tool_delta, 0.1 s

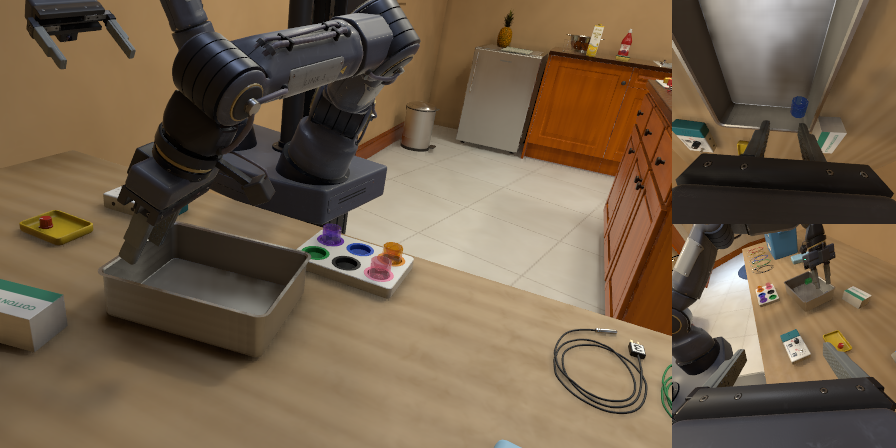R -387 152 899, 68 56 -47, -63 11 -77, 110. L -193 298 537, -41 91 12, -29 0 -96, 40. Camera 1202, 5 42 91, 99 -11 0

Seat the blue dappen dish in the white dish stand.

R500500500500500500500 L501500503500500500500
